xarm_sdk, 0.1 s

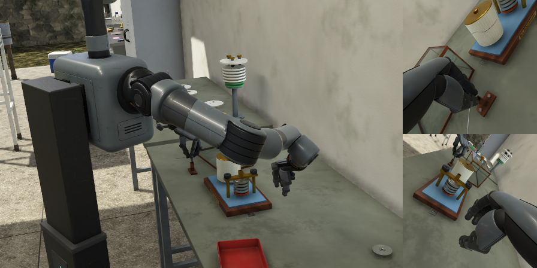R 482 -316 132, 6 14 -99, 51 85 15, 34, tips 17 21 123, 26 72 124, 6 72 124, -13 40 67. L 548 224 82, 3 -1 -100, -61 79 -3, 3, tips 16 -33 124, 24 -48 124, 6 -57 125, -13 -48 121. Base. Camera -629 -1216 837, 61 71 -34, 74 -67 -6
right.set_servo_cartesian([481.8, -315.9, 131.8, 171.4, -0.8, 149.3])
right.set_gripper_position(304)
right.move_thumb(17.0, 21.2, 123.2)
right.move_index(25.8, 71.9, 124.4)
right.move_middle(5.6, 72.1, 124.2)
right.move_ring(-13.1, 40.4, 67.2)
left.set_servo_cartesian([548.4, 224.4, 82.4, -178.5, 1.3, -142.1])
left.set_gripper_position(29)
left.move_thumb(16.3, -32.9, 124.1)
left.move_index(23.6, -48.4, 124.2)
left.move_middle(5.6, -57.0, 125.1)
left.move_ring(-12.6, -47.5, 120.6)
base.move(0.0, 0.0, 0.0)

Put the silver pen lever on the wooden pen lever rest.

right.set_servo_cartesian([481.7, -315.9, 132.2, 171.4, -0.8, 149.3])
right.move_thumb(17.1, 21.1, 123.2)
right.move_index(25.6, 72.2, 124.5)
right.move_middle(5.6, 72.2, 124.2)
right.move_ring(-13.1, 40.4, 67.3)
left.set_servo_cartesian([548.9, 224.3, 78.7, -178.4, 1.3, -142.0])
left.set_gripper_position(0)
left.move_thumb(16.6, -39.6, 122.5)
left.move_index(23.7, -49.7, 124.9)
left.move_middle(5.6, -52.3, 123.4)
left.move_ring(-12.7, -48.2, 120.9)
